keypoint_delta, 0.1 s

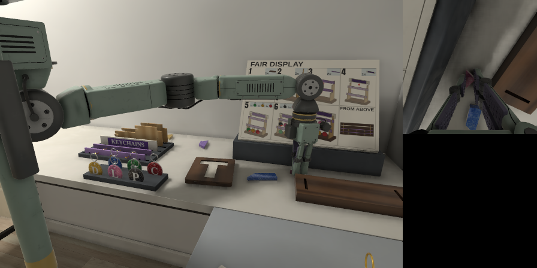R 291 324 677, 0 100 1, 16 1 -99, 15. Base. Camera 1148, 0 30 95, 100 1 0

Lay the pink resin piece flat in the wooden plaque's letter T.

R494484501502500495499500506 B500500500
